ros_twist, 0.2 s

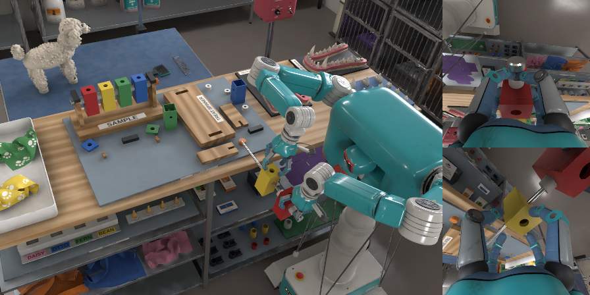R 425 -92 201, 21 -10 -97, 98 9 20, 57, tips 0 -35 123, 36 0 124, 0 35 123, -36 0 123. L 426 57 132, 2 -25 -97, 64 75 -18, 36, tips 0 10 121, 10 0 122, 0 -40 123, -39 0 123. Base. Camera 1106 728 1256, -36 -63 -69, -89 45 6

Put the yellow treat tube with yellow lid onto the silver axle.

right_twist: {linear: {x: -0.047, y: -0.150, z: 0.069}, angular: {x: 0.12, y: 0.02, z: -0.53}}
right_gripper: {position: 0.057}
right_thumb: {thumb_x: 0.000, thumb_y: 0.000, thumb_z: 0.000}
right_index: {index_x: 0.000, index_y: 0.000, index_z: 0.000}
right_middle: {middle_x: 0.000, middle_y: 0.000, middle_z: 0.000}
right_ring: {ring_x: 0.000, ring_y: 0.000, ring_z: 0.000}
left_twist: {linear: {x: 0.000, y: 0.000, z: 0.000}, angular: {x: 0.00, y: 0.00, z: 0.00}}
left_gripper: {position: 0.022}
left_thumb: {thumb_x: 0.000, thumb_y: 0.005, thumb_z: 0.000}
left_index: {index_x: 0.000, index_y: 0.000, index_z: 0.000}
left_middle: {middle_x: 0.000, middle_y: 0.000, middle_z: 0.000}
left_ring: {ring_x: 0.000, ring_y: 0.000, ring_z: 0.000}
cmd_vel: {linear: {x: 0.000, y: 0.000}, angular: {z: 0.00}}
